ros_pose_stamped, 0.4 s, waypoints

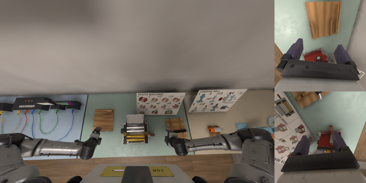R 152 -240 1078, 25 9 -96, -96 13 -24, 70. L 159 306 1105, 36 14 -92, 91 -24 32, 94. Base. Head 0 69. Camera 216 0 1875, 36 0 -93, 0 -100 0
right_pose: {position: {x: 0.1518, y: -0.2405, z: 1.0775}, orientation: {x: -0.657, y: 0.742, z: -0.050, w: 0.126}}
right_gripper: {position: 0.0698}
left_pose: {position: {x: 0.1588, y: 0.3064, z: 1.1051}, orientation: {x: 0.765, y: 0.613, z: 0.190, w: 0.060}}
left_gripper: {position: 0.0940}
base: {forward: 0.0000, left: 0.0000, turn_left: 0.000}
head: {pan: 0.002, tilt: 1.200}

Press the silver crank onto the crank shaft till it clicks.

right_pose: {position: {x: 0.1547, y: -0.2865, z: 1.1040}, orientation: {x: -0.621, y: 0.759, z: -0.161, w: 0.112}}
right_gripper: {position: 0.0940}
left_pose: {position: {x: 0.1587, y: 0.3067, z: 1.1051}, orientation: {x: 0.765, y: 0.613, z: 0.190, w: 0.060}}
base: {forward: 0.0000, left: 0.0001, turn_left: 0.000}
head: {pan: 0.005, tilt: 1.200}
